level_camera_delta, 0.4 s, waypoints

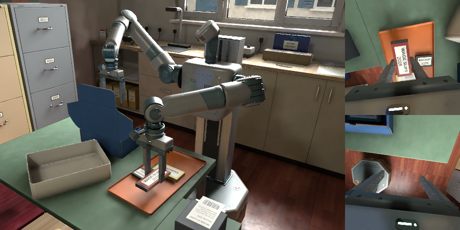R -316 531 1428, 0 100 0, -84 0 54, 128. L -49 598 816, 1 100 0, -80 1 60, 54. Base. Camera 1401, 1 40 92, 100 -3 0

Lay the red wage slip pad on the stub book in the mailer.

R500500500500500500500 L488460663501558500493 B500500500
